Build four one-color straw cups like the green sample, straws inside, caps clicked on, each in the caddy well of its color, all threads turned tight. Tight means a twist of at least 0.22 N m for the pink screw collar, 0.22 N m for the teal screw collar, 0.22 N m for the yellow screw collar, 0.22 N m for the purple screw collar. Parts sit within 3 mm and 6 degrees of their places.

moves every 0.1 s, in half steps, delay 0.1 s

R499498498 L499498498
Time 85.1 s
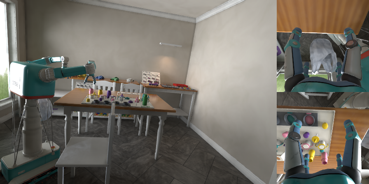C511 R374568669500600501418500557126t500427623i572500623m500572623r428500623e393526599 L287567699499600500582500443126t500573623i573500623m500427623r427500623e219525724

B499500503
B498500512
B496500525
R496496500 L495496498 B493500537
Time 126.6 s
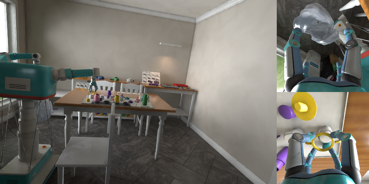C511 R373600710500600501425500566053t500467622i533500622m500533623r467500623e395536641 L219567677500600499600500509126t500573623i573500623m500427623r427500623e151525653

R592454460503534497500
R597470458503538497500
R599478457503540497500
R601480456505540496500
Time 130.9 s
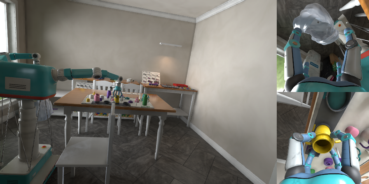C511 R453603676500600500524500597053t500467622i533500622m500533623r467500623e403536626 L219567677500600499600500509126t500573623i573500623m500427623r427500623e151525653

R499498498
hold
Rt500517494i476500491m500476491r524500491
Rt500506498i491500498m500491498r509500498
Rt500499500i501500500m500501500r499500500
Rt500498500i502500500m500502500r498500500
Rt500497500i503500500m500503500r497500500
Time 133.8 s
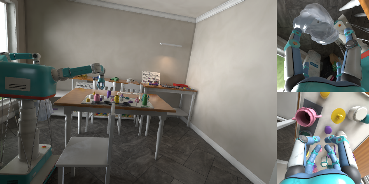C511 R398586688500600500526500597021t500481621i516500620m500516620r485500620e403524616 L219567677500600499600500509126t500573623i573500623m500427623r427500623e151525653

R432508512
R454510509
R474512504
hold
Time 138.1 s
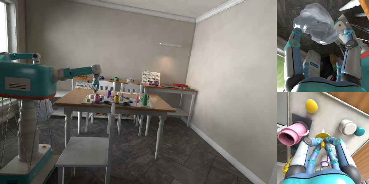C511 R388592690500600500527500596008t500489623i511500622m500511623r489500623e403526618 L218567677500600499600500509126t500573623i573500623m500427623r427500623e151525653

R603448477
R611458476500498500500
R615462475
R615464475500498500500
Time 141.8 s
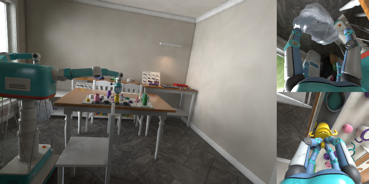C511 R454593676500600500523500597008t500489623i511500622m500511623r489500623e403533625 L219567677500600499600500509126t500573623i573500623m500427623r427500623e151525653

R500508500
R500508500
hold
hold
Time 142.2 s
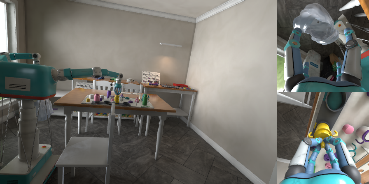C511 R453595676500600500523500597008t500489623i511500622m500511623r489500623e403534625 L219567677500600499600500509126t500573623i573500623m500427623r427500623e151525653

hold
R501498497t500503498i496500498m500495498r504500498
Rt500501500i499500500m500499500r501500500
Rt500498500i501500500m500502500r498500500
Rt500497500i503500500m500503500r497500500
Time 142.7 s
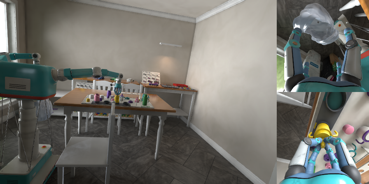C511 R454595676500600500523500597010t500488623i512500623m500511623r488500623e403534625 L219567677500600499600500509126t500573623i573500623m500427623r427500623e151525653

Rt500496500i504500500m500504500r496500500
Rt500492500i509500500m500509500r492500500
Rr492500500
Rt500494500m500507500r493500500
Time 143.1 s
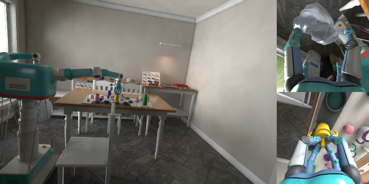C511 R454595676500600500523500597024t500481623i519500623m500518623r482500623e403534625 L219567677500600499600500509126t500573623i573500623m500427623r427500623e151525653

hold
hold
hold
hold
R499480498
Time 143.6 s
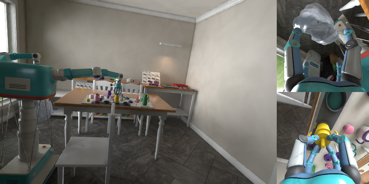C511 R454595676500600500523500597031t500478623i522500623m500522623r478500623e403534625 L219567677500600499600500509126t500573623i573500623m500427623r427500623e151525653

R499460498
R500442500
R500436500
R499446498
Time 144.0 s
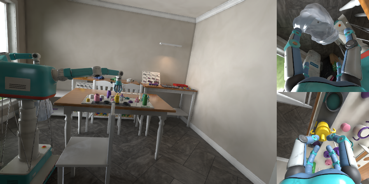C511 R453584676500600500523500597031t500478623i522500623m500522623r478500623e402532625 L219567677500600499600500509126t500573623i573500623m500427623r427500623e151525653

R501464497
R501482497
R500494500
hold
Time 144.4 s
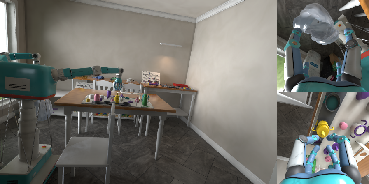C511 R453580676500600500523500597031t500478623i522500623m500522623r478500623e402531626 L219567677500600499600500509126t500573623i573500623m500427623r427500623e151525653

hold
hold
B493500500
B481500500
B469500499
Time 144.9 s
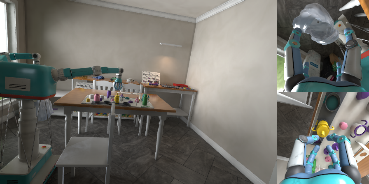C511 R454580676500600500523500597031t500478623i522500623m500522623r478500623e402531625 L219567676500600499600500509126t500573623i573500623m500427623r427500623e151525651

B459500499
B450500499
B443500499
R500496496 B439500498
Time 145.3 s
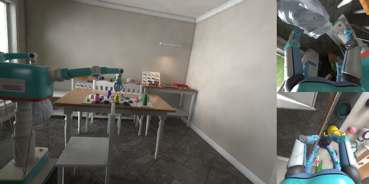C511 R455580658500600500523500597031t500478623i522500623m500522623r478500623e404531607 L220567658500600499600500509126t500573623i573500623m500427623r427500623e153525634

B438500498
B441500498
B446500498
B454500498
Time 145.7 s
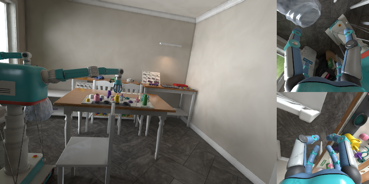C511 R458579630500600500524500597031t500478623i522500623m500522623r478500623e406531580 L223567631500600499600500509126t500573623i573500623m500427623r427500623e155525608

B464500498
B476500498
B489500499
hold
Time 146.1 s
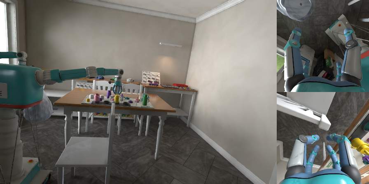C511 R460579613500600500524500597031t500478623i522500623m500522623r478500623e408531563 L225566615500600500600500509126t500573623i573500623m500427623r427500623e157525591

hold
hold
hold
hold
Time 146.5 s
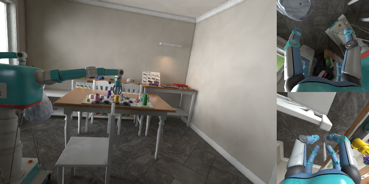C511 R460580613500600500524500597031t500478623i522500623m500522623r478500623e408531563 L225567615500600499600500509126t500573623i573500623m500427623r427500623e157525591

hold
B499500501
B496500503
B493500506
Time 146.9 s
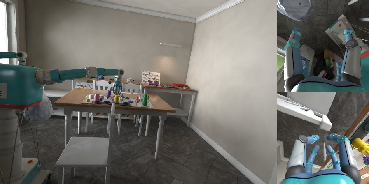C511 R460580613500600500524500597031t500478623i522500623m500522623r478500623e408531563 L225567615500600499600500509126t500573623i573500623m500427623r427500623e157525591

B490500511
B485500516
B481500520
R500496496 B477501523
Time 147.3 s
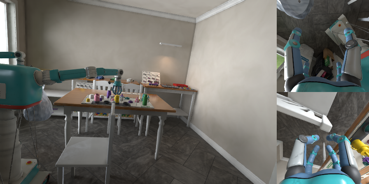C511 R458580613500600500521500598031t500478623i522500623m500522623r478500623e407531561 L223567608500600499599500511126t500573623i573500623m500427623r427500623e156525581

B473501527
B470501533
R499496498 L499496496 B466502537
R500498500 B463502542
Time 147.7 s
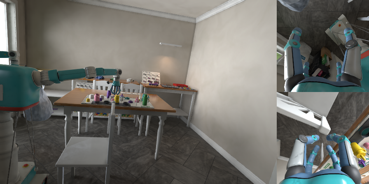C511 R455580612500600500516500599031t500478623i522500623m500522623r478500623e407531558 L221567596500600499599500516126t500573623i573500623m500427623r427500623e155525567

R499498498 B459502550
B456502556
B453502562
R500498500 L499498498 B450502566
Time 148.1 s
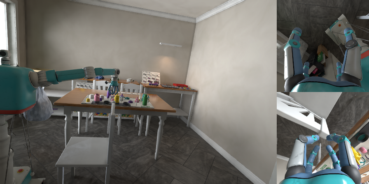C511 R450580610500600500508500600031t500478623i522500623m500522623r478500623e407531552 L218567574500600499597500524126t500573623i573500623m500427623r427500623e155525540

L499498498 B447502570
R500498500 B444502574
B442502576
R500498500 B440502579
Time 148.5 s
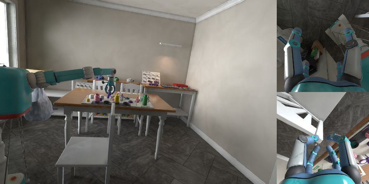C511 R441580610500600500495500600031t500478623i522500623m500522623r478500623e405531547 L215567544500600499593500537126t500573623i573500623m500427623r427500623e157525502

L500498500 B437501583
B435501585
B434502586
R500498500 B433502587
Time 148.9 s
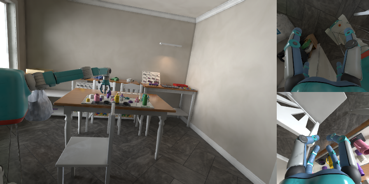C511 R428579609500600500477500597031t500478623i522500623m500522623r478500623e404531540 L218567503500600499585500553126t500573623i573500623m500427623r427500623e170525445

B432501589
B430501591
B429501592
B428501592
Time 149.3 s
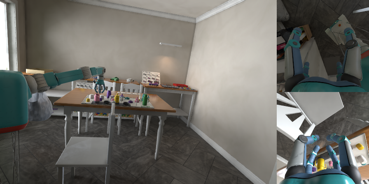C511 R416579607500600500462500593031t500478623i522500623m500522623r478500623e404531536 L226567469500600499575500566126t500573623i573500623m500427623r427500623e185525410

L500498500 B427501593
B426501594
B425502593
B425502593
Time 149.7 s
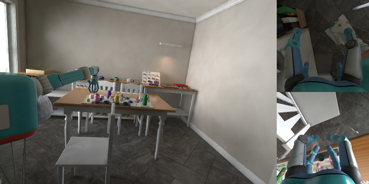C511 R402579602500600500445500584031t500478623i522500623m500522623r478500623e404531530 L242567430500600499561500579126t500573623i573500623m500427623r427500623e213525364

B424502593
B424502593
B425502593
B425503592
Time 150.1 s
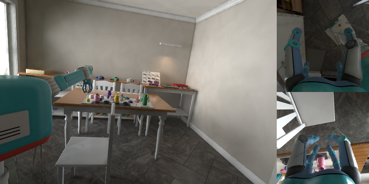C511 R390579594500600500430500571031t500478623i522500623m500522623r478500623e405531524 L266567395501600500545500589126t500573623i573500623m500427623r427500623e250525325

B426502592
B427503590
B428503589
B429504588
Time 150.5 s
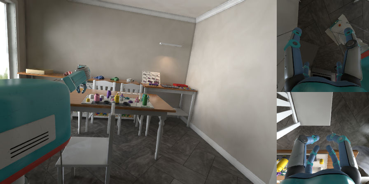C511 R379579585500600500418500557031t500478623i522500623m500522623r478500623e408531518 L294567366501600500528500596126t500573623i573500623m500427623r427500623e292525294

B430504586
B432505584
B435505582
B437506581
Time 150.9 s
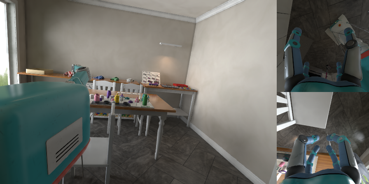C511 R371579574500600500409500542031t500478623i522500623m500522623r478500623e410531514 L325567344501600500511500599126t500573623i573500623m500427623r427500623e335525273

B440506579
B443507576
B446507573
B449508571
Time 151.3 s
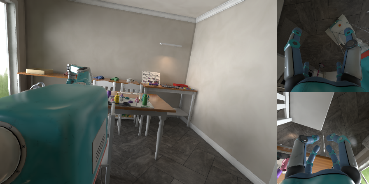C511 R366579565500600500404500529031t500478623i522500623m500522623r478500623e414531511 L354567330501600500496500600126t500573623i573500623m500427623r427500623e374525261

R501498502 B453508568
B457509565
B461509562
L498498501 B465509559
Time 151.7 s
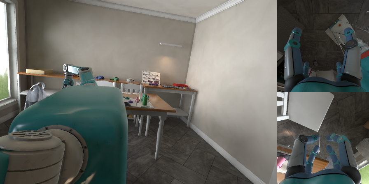C511 R363579556500600500401500517031t500478623i522500623m500522623r478500623e417531508 L379567322501600500484500599126t500573623i573500623m500427623r427500623e407525256

B469510556
B472510553
R500498500 B476511549
R503498501 B481511545
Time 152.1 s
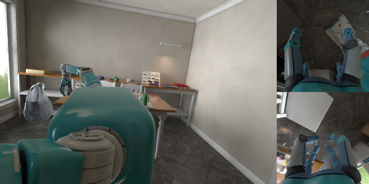C511 R362580550500600500400500508031t500478623i522500623m500522623r478500623e420531507 L398567318501600500476500597126t500573623i573500623m500427623r427500623e434525255

L501498502 B485512542
B489512538
R503498501 B494513532
B498514522
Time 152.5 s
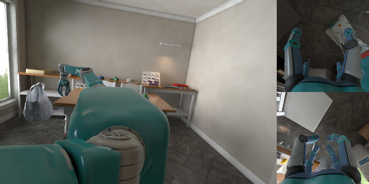C511 R357579545500600500400500502031t500478623i522500623m500522623r478500623e417531504 L408567315501600500470500595126t500573623i573500623m500427623r427500623e446525254

hold
R504498505 L500498504
L504496505
hold
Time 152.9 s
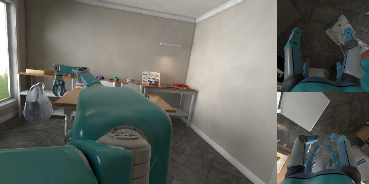C511 R353580541500600500400500499031t500478623i522500623m500522623r478500623e415531503 L409567313501600500467500594126t500573623i573500623m500427623r427500623e449525254

hold
hold
hold
hold
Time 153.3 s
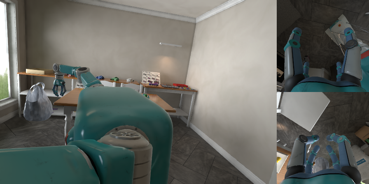C511 R353580541500600500400500499031t500478623i522500623m500522623r478500623e415531503 L409567313501600500467500594126t500573623i573500623m500427623r427500623e449525254

hold
B500500500
B497500503
B493500507
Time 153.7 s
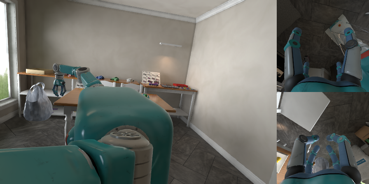C511 R353580541500600500400500499031t500478623i522500623m500522623r478500623e415531503 L410567313501600500466500594126t500573623i573500623m500427623r427500623e451525254

B486500515
B478500526
R502496499 B470499538
L506496500 B462499548
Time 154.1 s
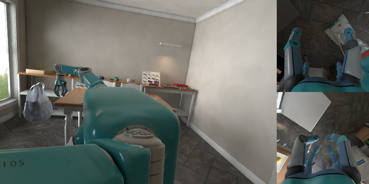C511 R356580541500600500400500496031t500478623i522500623m500522623r478500623e419531504 L419567314501600500464500593126t500573623i573500623m500427623r427500623e464525256

B456499555
R502498499 B450499563
B444499569
B440499574
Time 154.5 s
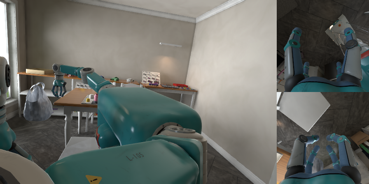C511 R356580532500600500401500484031t500478623i522500623m500522623r478500623e424531504 L446567315501600500453500588126t500573623i573500623m500427623r427500623e500525263

R501498502 L503496501 B437499580
B434499584
R499498498 B432499588
B431500590
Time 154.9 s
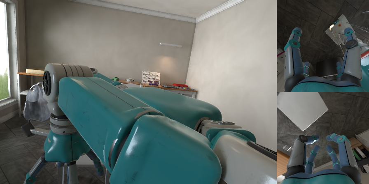C511 R357580521500600500405500470031t500478623i522500623m500522623r478500623e427531503 L478567320501600500441500581126t500573623i573500623m500427623r427500623e534525274

B430500593
B431500594
B432500593
L500498500 B434500591
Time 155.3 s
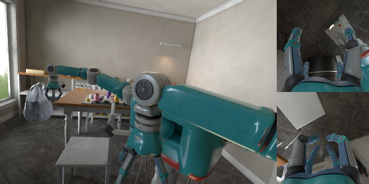C511 R361579505500600500413500451031t500478623i522500623m500522623r478500623e434531502 L522567334501600500425500566126t500573623i573500623m500427623r427500623e590525304

B436501589
B439501585
B444502581
B449503577
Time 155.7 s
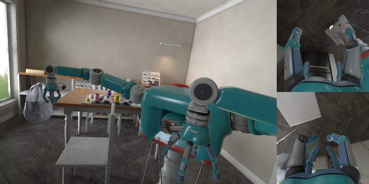C511 R366579493500600500422500438031t500478623i522500623m500522623r478500623e437531501 L551567348500600500416500554126t500573623i573500623m500427623r427500623e618525326

B454503572
R498498501 B460504566
L498498501 B466504560
B473505553
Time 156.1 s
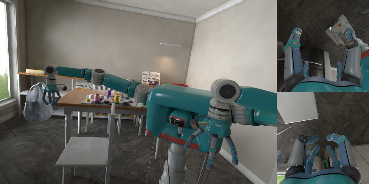C511 R370579484500600500430500429031t500478623i522500623m500522623r478500623e440531501 L572567363500600500410500543126t500573623i573500623m500427623r427500623e642525349

R500500500 L497498499 B481506546
R500500500 B489507536
hold
R499498503 L497500499
